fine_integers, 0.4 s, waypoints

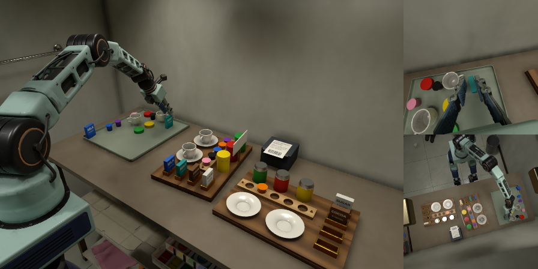R 783 306 879, 57 5 -82, 9 -100 0, 26. Base. Camera -110 -559 1424, 71 52 -49, 58 -81 -1
78335,30621,87900,-29702,-1303,-9281,2600,0,0,0

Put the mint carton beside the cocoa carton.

78469,30547,84461,-29659,-1446,-9400,2596,-5,-6,-1
